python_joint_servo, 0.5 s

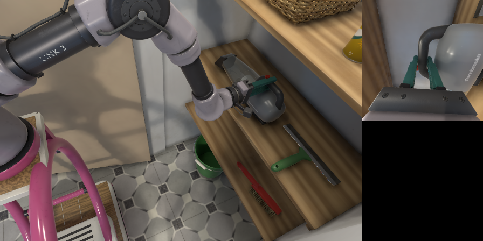R joints 94 62 -5 95 16 -80 -59, 138 -928 520, 0 -100 0, 1 0 -100, 25. Camera -220 -396 1069, 50 -27 -82, -41 -91 5
arm.servo_j([1.648, 1.084, -0.087, 1.651, 0.271, -1.395, -1.037])
arm.gripper.move(0.025)

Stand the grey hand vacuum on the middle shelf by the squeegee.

arm.servo_j([1.649, 1.088, -0.091, 1.647, 0.269, -1.398, -1.042])
arm.gripper.move(0.035)
